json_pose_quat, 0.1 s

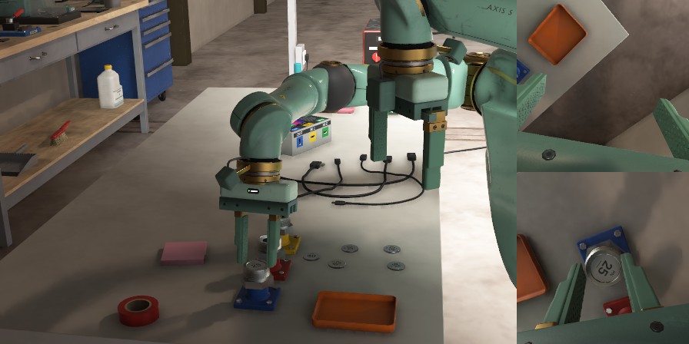R 659 -43 76, 14 16 -98, 74 -67 0, 37. L 539 174 273, 0 0 -100, 0 100 0, 110. Camera 1031 935 582, -34 -88 -33, -93 37 -4
{"right": {"position": [0.659, -0.043, 0.076], "rotation": [0.045, -0.909, -0.404, -0.096], "gripper": 0.037}, "left": {"position": [0.539, 0.174, 0.273], "rotation": [0.001, 0.000, 1.000, 0.000], "gripper": 0.110}}

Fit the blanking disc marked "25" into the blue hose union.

{"right": {"position": [0.641, -0.049, 0.091], "rotation": [0.040, -0.894, -0.436, -0.090], "gripper": 0.044}, "left": {"position": [0.540, 0.174, 0.272]}}
